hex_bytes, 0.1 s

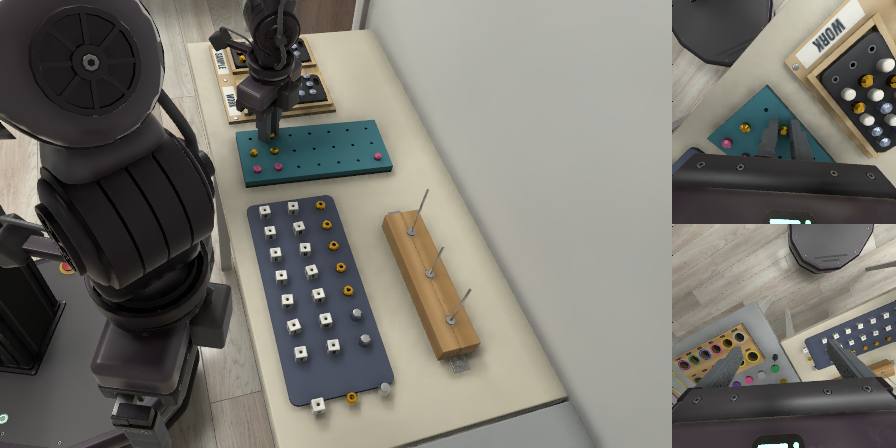R -77 435 172, 0 100 0, 9 0 100, 110. L -34 665 675, 0 100 0, 52 0 86, 15. Base. Camera 693, 10 80 59, 99 -12 0

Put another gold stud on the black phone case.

800800800800800800000800800800800800800FEF800800800
